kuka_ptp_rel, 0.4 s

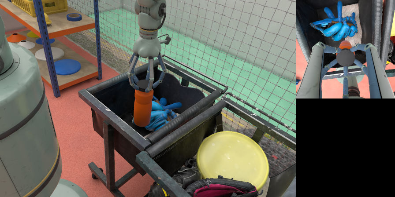R joints -25 17 27 20 -47 14 167, 506 -16 699, 1 0 -100, -89 -45 0, 52, tips 0 -33 190, 32 -10 191, 19 26 190, -18 25 191, -31 -10 190. Torso joints 54. Camera -12 -498 1190, 59 52 -62, 71 -70 8

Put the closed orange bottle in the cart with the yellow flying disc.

PTP_REL {A1 3.66, A2 -4.41, A3 -1.61, A4 0.33, A5 -1.07, A6 4.15, A7 -0.52}
GRIP(37.1)
